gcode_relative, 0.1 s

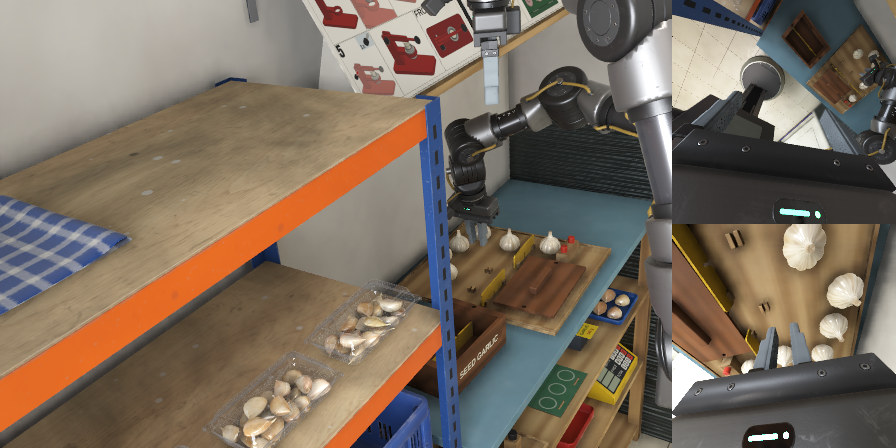R 614 -451 940, -3 -17 -99, 99 -15 0, 18. L 426 -43 1463, 0 0 -100, 34 -94 0, 110. Base. Camera 53 1015 1811, 49 -75 -45, -86 -49 -12

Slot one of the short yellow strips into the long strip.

T1 G91 G1 X-2.4 Y4.3 Z7.8
